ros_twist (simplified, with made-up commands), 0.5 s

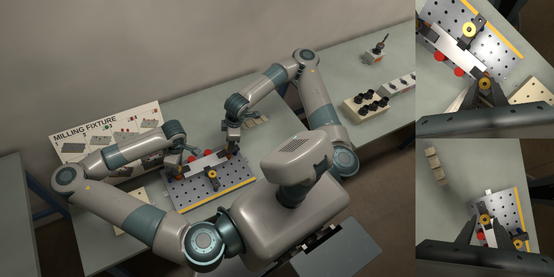R 417 -97 126, 0 0 -100, -86 51 0, 48. L 438 141 106, 0 0 -100, -70 71 0, 33. Base. Camera -58 341 1136, 45 -31 -83, -51 -86 4

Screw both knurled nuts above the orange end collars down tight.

right_twist: {linear: {x: 0.000, y: -0.001, z: -0.025}, angular: {x: 0.00, y: 0.00, z: 0.00}}
right_gripper: {position: 0.048}
left_twist: {linear: {x: 0.000, y: 0.000, z: 0.000}, angular: {x: 0.00, y: 0.00, z: 0.00}}
left_gripper: {position: 0.001}
cmd_vel: {linear: {x: 0.000, y: 0.000}, angular: {z: 0.000}}
